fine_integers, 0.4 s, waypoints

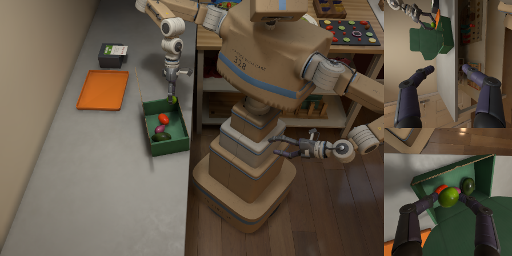R 367 -218 139, 29 20 -94, 74 57 35, 36, tips 0 -27 145, 0 26 146. L 325 272 190, 29 -88 -37, -28 29 -91, 57, tips 0 37 146, 0 -36 147. Base. Camera 1120 588 1219, -48 -44 -76, -67 74 0
36657,-21785,13858,13044,26310,4698,3639,0,-2657,14546,0,2642,14644,32513,27167,18956,-6172,24624,-17138,5689,0,3743,14630,0,-3606,14673,0,0,0

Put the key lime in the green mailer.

40844,-17021,5619,12673,26309,3281,2243,0,-2128,14421,0,1717,14416,32440,27155,19017,-6155,24607,-17167,5743,0,3724,14629,0,-3642,14677,-22,-32,10
